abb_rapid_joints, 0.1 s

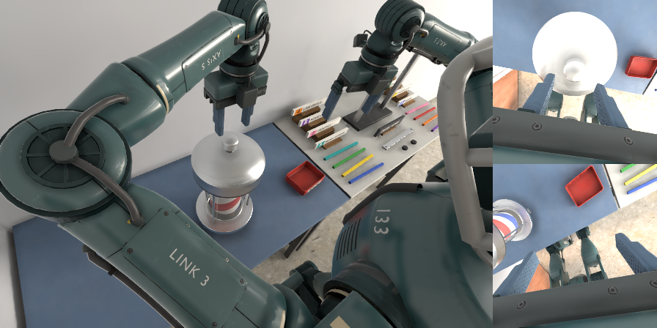R joints 114 51 -82 117 -64 106 -94, 355 -195 415, 1 0 -100, -26 -96 -1, 110. L joints 119 27 -96 92 -64 96 -115, 442 86 416, 1 0 -100, 0 -100 0, 56. Torso joints 410. Base. Camera 123 316 766, 47 -43 -77, -56 -82 11
T_ROB_R: MoveAbsJ [113.6,51.3,-81.9,116.9,-64.4,105.7,-94.5], vmax, fine, tool0;
T_ROB_R: g_MoveTo 110.0;
T_ROB_L: MoveAbsJ [119.3,26.5,-96.3,92.0,-63.9,95.8,-114.5], vmax, fine, tool0;
T_ROB_L: g_MoveTo 56.2;
Set_torso [409.8];
Set_base [0.0,0.0,0.0];

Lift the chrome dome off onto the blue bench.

T_ROB_L: MoveAbsJ [118.8,26.8,-96.5,92.7,-64.4,95.2,-114.2], vmax, fine, tool0;
